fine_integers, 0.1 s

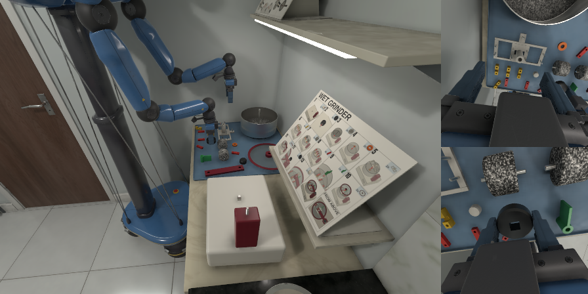R 405 -7 81, 0 1 -100, 0 -100 -1, 57. L 540 201 247, 0 0 -100, 0 -100 0, 94. Base. Camera 404 -1004 758, 4 80 -59, 100 -8 -4
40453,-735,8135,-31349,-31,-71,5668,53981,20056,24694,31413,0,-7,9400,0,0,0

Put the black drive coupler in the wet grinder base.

43165,-3230,10806,-31393,-27,-6,4708,54017,20066,24674,31416,0,-4,9400,-7,-7,-1
